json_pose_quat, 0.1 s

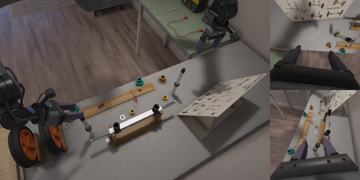R 530 -349 299, -6 72 -69, 94 28 21, 52. L 500 368 321, 0 0 -100, -13 -99 0, 94. Base. Camera 866 -291 885, -45 29 -84, 48 88 4
{"right": {"position": [0.530, -0.349, 0.299], "rotation": [0.247, -0.515, -0.761, -0.307], "gripper": 0.052}, "left": {"position": [0.500, 0.368, 0.321], "rotation": [0.001, 0.998, -0.065, 0.002], "gripper": 0.094}, "base": [0.000, 0.000, 0.000]}

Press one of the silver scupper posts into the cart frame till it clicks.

{"right": {"position": [0.540, -0.379, 0.269], "rotation": [0.295, -0.550, -0.711, -0.324]}, "left": {"position": [0.488, 0.365, 0.312], "rotation": [0.012, 0.995, -0.093, 0.026], "gripper": 0.054}}
